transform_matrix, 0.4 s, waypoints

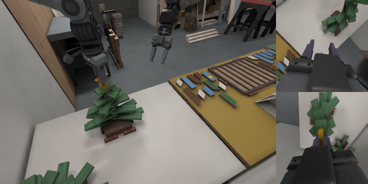R 259 33 362, 0 0 -100, 43 90 0, 14. L 30 230 344, 55 -12 -82, -20 -98 0, 52. Base. Camera 610 333 696, -66 -26 -70, -31 95 -6
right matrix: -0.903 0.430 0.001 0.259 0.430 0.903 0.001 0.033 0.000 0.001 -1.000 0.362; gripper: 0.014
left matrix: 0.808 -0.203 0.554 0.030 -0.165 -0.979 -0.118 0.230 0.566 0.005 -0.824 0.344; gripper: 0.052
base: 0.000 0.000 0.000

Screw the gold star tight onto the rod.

right matrix: -0.288 0.958 0.001 0.259 0.958 0.288 0.001 0.033 0.000 0.001 -1.000 0.360; gripper: 0.000
left matrix: 0.808 -0.208 0.551 0.031 -0.172 -0.978 -0.116 0.230 0.563 -0.001 -0.826 0.343
base: 0.001 0.000 0.001
